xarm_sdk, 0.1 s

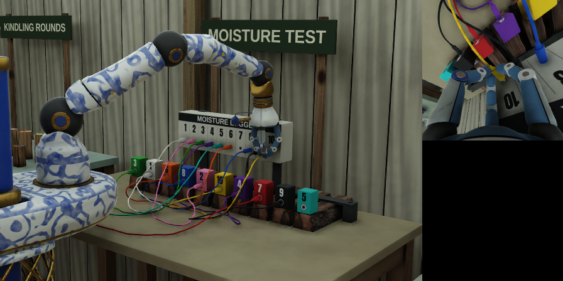R 632 -250 982, 13 0 -99, 91 40 12, 8, tips 0 -11 145, 15 7 146, -7 0 143. Base. Camera -920 -1345 1364, 75 64 -18, 65 -76 1
arm.set_servo_cartesian([631.9, -249.9, 982.2, 173.0, 3.2, 113.4])
arm.set_gripper_position(46)
arm.move_thumb(0.0, -11.2, 145.2)
arm.move_index(15.3, 7.4, 146.5)
arm.move_middle(-7.2, 0.3, 143.1)
base.move(0.0, 0.0, 0.0)

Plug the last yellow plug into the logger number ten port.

arm.set_servo_cartesian([634.2, -249.5, 982.7, 172.8, 3.3, 113.4])
arm.set_gripper_position(0)
arm.move_thumb(0.0, -2.3, 140.8)
arm.move_index(0.4, -0.4, 138.0)
arm.move_middle(2.0, -0.9, 138.2)
base.move(0.2, 0.0, 0.0)
